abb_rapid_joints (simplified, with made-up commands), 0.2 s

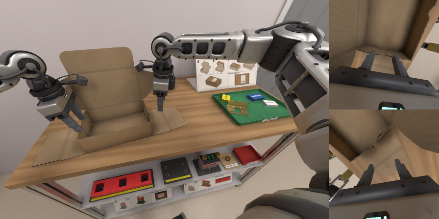R joints 106 39 -102 96 -80 84 -6, 476 -166 949, 6 3 -100, 87 -48 4, 60. L joints 89 35 -82 86 -87 91 -42, 499 136 932, 1 -14 -99, -100 7 -2, 49. Torso joints 351. Base. Head -22 40. Camera 116 -33 1234, 71 -29 -64, -38 -93 0
T_ROB_R: MoveAbsJ [105.9,39.4,-102.1,95.8,-79.7,83.8,-6.1], v10, fine, tool0;
T_ROB_R: g_MoveTo 59.8;
T_ROB_L: MoveAbsJ [88.8,34.9,-82.1,86.3,-86.6,90.8,-42.4], v10, fine, tool0;
T_ROB_L: g_MoveTo 48.9;
Set_torso [350.7];
Set_base [0.0,0.0,0.0];
Set_head [-22.3,40.1];

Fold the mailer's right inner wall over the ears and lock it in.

T_ROB_R: MoveAbsJ [105.2,43.1,-104.5,94.4,-78.1,84.5,9.3], v200, fine, tool0;
T_ROB_L: MoveAbsJ [87.7,34.5,-82.8,85.6,-87.1,90.0,-43.0], v40, fine, tool0;
T_ROB_L: g_MoveTo 50.5;
Set_base [0.0,-0.1,0.0];
Set_head [-22.2,40.1];
